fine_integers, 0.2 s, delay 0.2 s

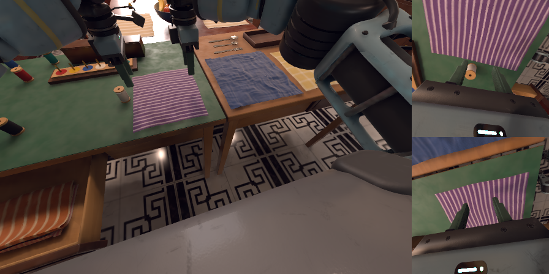R 679 -100 878, 0 1 -100, -100 0 0, 53. L 676 95 877, 0 0 -100, -100 -1 0, 55. Base. Camera 226 -21 1139, 52 -16 -84, -30 -96 0
67881,-10011,87827,-22152,22178,71,5328,67599,9546,87717,-22267,22142,71,5457,0,0,0

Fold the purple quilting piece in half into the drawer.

67934,-10122,84060,-22056,22285,68,5328,67794,9576,83946,-22168,22246,100,5457,-7,3,0
